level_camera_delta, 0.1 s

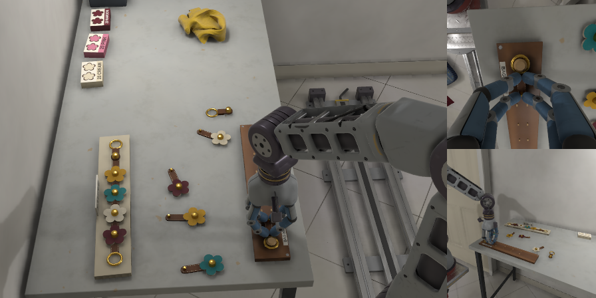R 97 949 699, 0 100 -1, -100 0 -5, 0, tips 18 -7 146, 18 9 146, -18 8 145, -18 -9 147. Base. Camera 978, 0 72 69, 100 -1 0

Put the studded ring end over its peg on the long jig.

R500497500500500500515t500490501i500508501m500510501r500492500 B500500500
